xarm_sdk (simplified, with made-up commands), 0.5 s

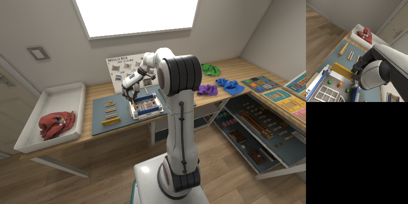R 577 91 120, -8 9 -99, 3 100 9, 0, tips 21 55 176, 34 76 178, 9 77 178, -15 60 80, -31 59 73. Base. Camera 17 130 669, 64 -23 -74, -34 -94 0
arm.set_servo_cartesian([576.6, 90.6, 120.2, 174.7, -4.8, 178.6])
arm.set_gripper_position(0)
arm.move_thumb(21.3, 55.4, 176.5)
arm.move_index(33.5, 76.4, 178.5)
arm.move_middle(8.6, 77.3, 177.6)
arm.move_ring(-14.5, 60.2, 79.7)
arm.move_little(-31.1, 59.1, 72.5)
base.move(0.0, 0.0, 0.0)

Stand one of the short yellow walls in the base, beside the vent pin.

arm.set_servo_cartesian([578.7, 91.3, 111.2, 174.6, -3.6, 178.6])
arm.move_thumb(23.7, 80.7, 166.4)
arm.move_index(30.5, 62.9, 173.3)
arm.move_middle(7.8, 66.4, 172.5)
arm.move_ring(-14.8, 59.9, 79.8)
arm.move_little(-30.4, 59.1, 72.4)
base.move(0.2, 0.1, 0.0)
